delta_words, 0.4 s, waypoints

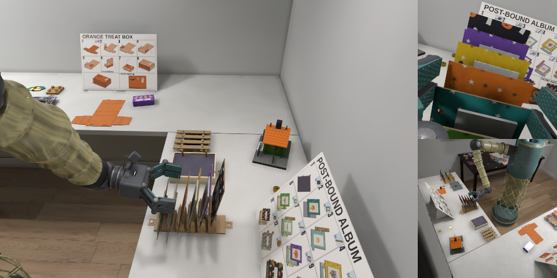R -90 573 500, 98 21 -5, -5 1 -100, 109. Base. Camera 1603, -1 63 78, 100 1 0

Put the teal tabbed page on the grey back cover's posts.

R right 0 close 10 B500500500
